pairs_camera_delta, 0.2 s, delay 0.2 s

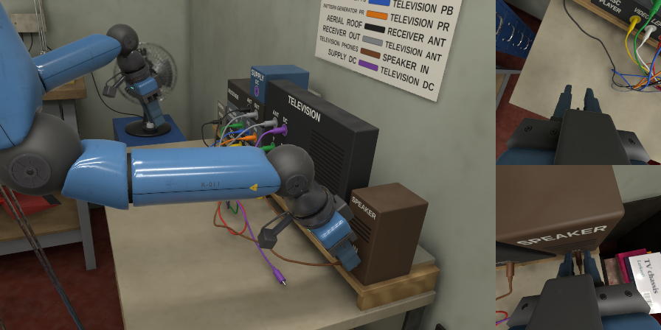R 168 156 708, 50 66 56, 37 41 -83, 22. L -249 -125 1114, 23 77 59, 60 37 -71, 27. Base. Camera 1308, 5 -90 -43

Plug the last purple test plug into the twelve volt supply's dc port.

R: position x=-16 y=-12 z=-14 grip=+5 | L: position x=+0 y=+0 z=+0 | base forward=+0 left=+0 turn_left=+0.0
